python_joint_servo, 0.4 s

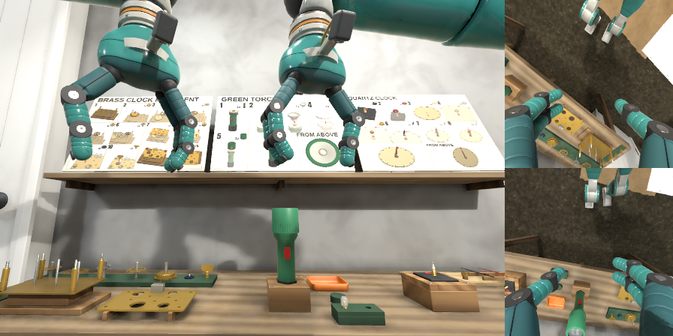R joints 133 73 -70 111 119 -102 -17, 419 -159 264, 1 1 -100, 1 100 1, 69, tips 0 -44 146, 12 42 146, -12 42 146. L joints 133 52 -68 97 -67 103 -166, 448 54 257, 1 0 -100, -43 90 0, 76, tips 0 47 146, 12 -46 147, -12 -46 147. Torso joints 381. Base. Head -14 -10. Camera 173 -18 193, 96 -23 18, -24 -97 0
right.servo_j([2.319, 1.272, -1.217, 1.939, 2.077, -1.785, -0.297])
right.gripper.move(0.069)
right.move_thumb(0.000, -0.044, 0.146)
right.move_index(0.012, 0.042, 0.146)
right.move_middle(-0.012, 0.042, 0.146)
left.servo_j([2.318, 0.910, -1.194, 1.701, -1.162, 1.799, -2.889])
left.gripper.move(0.076)
left.move_thumb(0.000, 0.047, 0.146)
left.move_index(0.012, -0.046, 0.147)
left.move_middle(-0.012, -0.046, 0.147)
torso.move(0.381)
base.move(0.000, 0.000, 0.000)
head.move(-0.240, -0.180)

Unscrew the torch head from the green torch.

right.servo_j([2.316, 1.273, -1.218, 1.934, 2.076, -1.785, -0.304])
right.move_index(0.012, 0.043, 0.146)
right.move_middle(-0.012, 0.043, 0.146)
left.servo_j([2.317, 0.903, -1.197, 1.692, -1.164, 1.800, -2.894])
left.move_thumb(0.000, 0.047, 0.145)
base.move(0.086, -0.046, -0.089)
